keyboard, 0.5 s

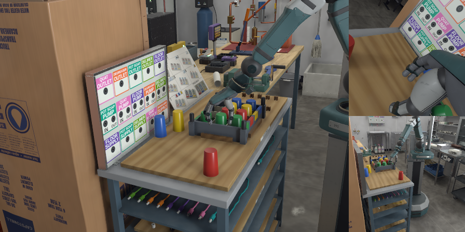R 147 533 1264, 0 100 1, -99 0 15, 56, tips 15 11 125, 24 83 125, 7 83 125. Base. Camera 689, -2 37 93, 100 5 0

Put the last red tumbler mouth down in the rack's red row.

> a37 f4 s109 q12
